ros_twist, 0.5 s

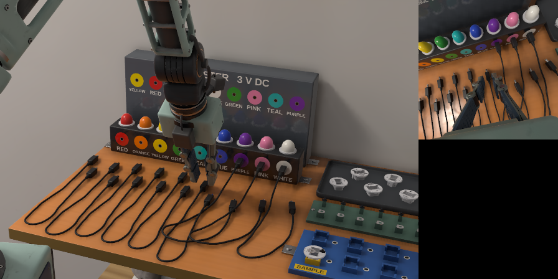R 593 -226 44, 41 -11 -91, -26 -97 0, 22. Camera -472 -319 610, 90 7 -42, 9 -100 2

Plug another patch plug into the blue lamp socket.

twist: {linear: {x: 0.010, y: -0.003, z: -0.036}, angular: {x: 0.00, y: 0.00, z: 0.00}}
gripper: {position: 0.022}
